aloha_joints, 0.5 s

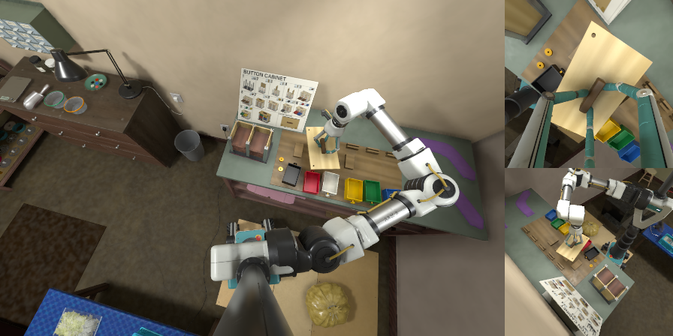R joints 118 73 -109 98 -83 94 -61, 492 -395 200, 0 -1 -100, -8 -100 1, 40, tips 0 -7 200, 30 20 199, -30 20 200. Torso joints 331. Base. Camera 96 -17 1031, 35 -3 -94, -9 -100 -1
[2.060, 1.281, -1.900, 1.718, -1.456, 1.637, -1.068, 0.23, 0.000, -0.007, 0.200, 0.030, 0.020, 0.199, -0.030, 0.020, 0.200, 0.331, 0.000, 0.000, 0.000]

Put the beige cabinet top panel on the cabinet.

[1.998, 0.899, -1.843, 1.609, -1.353, 1.583, -1.493, 0.14, 0.000, 0.001, 0.197, 0.029, 0.016, 0.200, -0.029, 0.015, 0.200, 0.331, 0.000, 0.000, 0.000]
